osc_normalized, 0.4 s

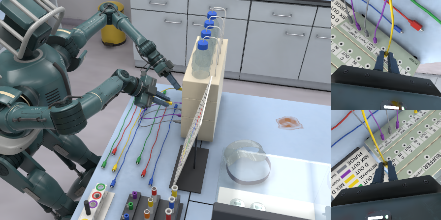R 522 59 183, 71 36 -61, 0 86 50, 12. L 523 276 100, 71 -35 -61, 1 87 -49, 12. Base. Camera 770 -1015 1048, -17 75 -64, 97 23 0

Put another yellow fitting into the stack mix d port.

[0.060, 0.093, -0.095, 0.000, -0.001, 0.015, 0.99, 0.074, -0.106, -0.111, 0.004, 0.014, 0.000, 1.00, 0.000, 0.000, 0.000]
